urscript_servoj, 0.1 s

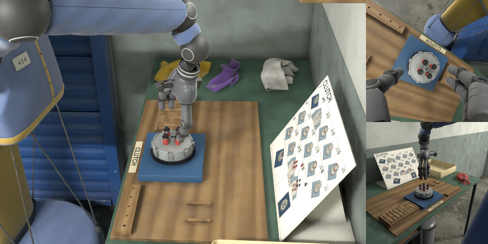R joints 127 30 -124 107 -64 45 38, 668 -120 980, -29 14 -94, -55 78 29, 104, tips 0 -68 176, 15 58 178, -15 59 178. Torso joints 553. Base. Camera 1049 -1318 1805, -23 80 -56, 96 26 -3
servoj([2.2214, 0.5301, -2.1636, 1.8726, -1.1201, 0.7817, 0.6615])
rq_move(81)
set_thumb([0.000, -0.068, 0.176])
set_index([0.015, 0.058, 0.178])
set_middle([-0.015, 0.059, 0.178])
set_torso([0.553])
set_base([0.000, 0.000, 0.0000])

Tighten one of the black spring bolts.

servoj([2.2589, 0.5252, -2.1700, 1.9336, -1.1004, 0.6934, 0.5183])
rq_move(112)
set_thumb([0.000, -0.059, 0.176])
set_index([0.015, 0.045, 0.178])
set_middle([-0.015, 0.047, 0.178])
set_base([0.000, 0.000, 0.0004])
